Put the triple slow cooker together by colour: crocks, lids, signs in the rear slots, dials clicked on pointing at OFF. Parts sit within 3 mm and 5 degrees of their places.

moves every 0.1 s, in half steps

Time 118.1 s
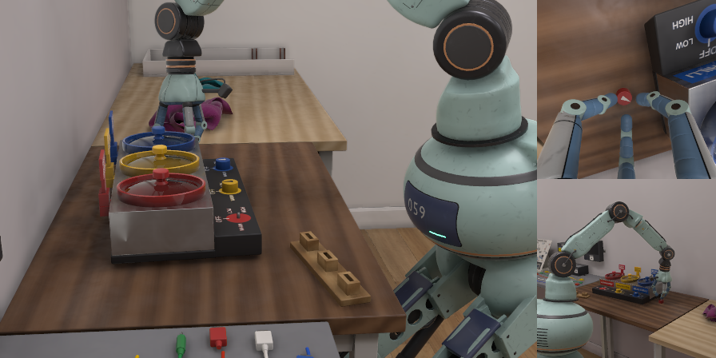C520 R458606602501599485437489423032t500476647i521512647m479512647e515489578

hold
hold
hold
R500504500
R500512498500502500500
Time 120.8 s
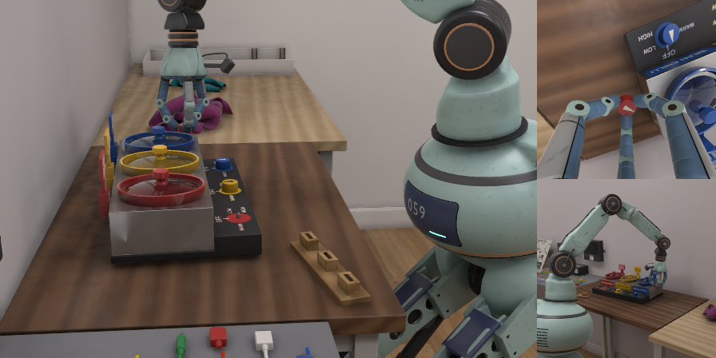C520 R460590595500599487431491428022t500482646i517510646m484509646e523478571

R532430399502522498500
R538444388504524497500
R539466382504526497500
R541484378502526498500
R541502378502528498500
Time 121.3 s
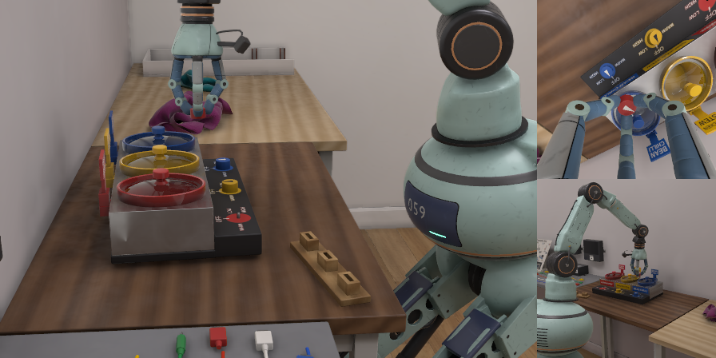C520 R470577565499600491416494446022t500482646i517510646m484509646e539464555

R541516378502528498500
R541530378502526498500
R541538380500526500500
R539542382500526500500
R539546382502526500500
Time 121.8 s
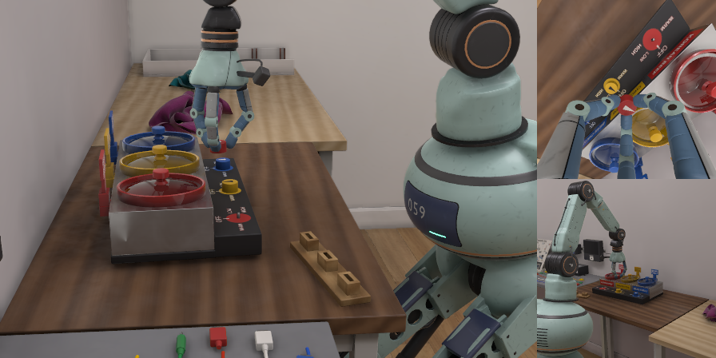C520 R481585533497600494405495468022t500482646i517510646m484509646e544462544

R537548391502524500500
R532546401500522500500
R525542429498516498500
R517538453498512498500
R507528479
